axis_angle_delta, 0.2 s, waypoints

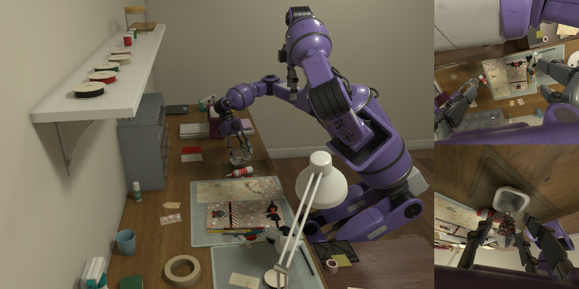R 476 -205 78, -28 53 -80, -90 -44 2, 62. L 328 109 473, -2 0 -100, 0 100 0, 128. Camera 681 1264 869, -6 -89 -45, -100 8 -3

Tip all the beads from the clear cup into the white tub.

right position: 0.1 -0.2 0.0; rotation: 0.86 0.52 0.00 2.5; gripper: 6.0
left position: 0.0 0.0 0.0
